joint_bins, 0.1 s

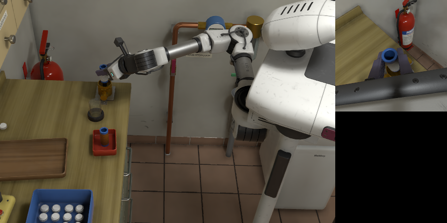R joints 70 101 -82 123 -130 67 73, 816 -69 112, 83 -11 -55, -12 -99 1, 26. Torso joints 529. Base. Camera 95 1059 1142, 28 -68 -68, -91 -41 4

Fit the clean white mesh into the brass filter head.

128 127 124 129 124 127 131 39 127 128 128 128
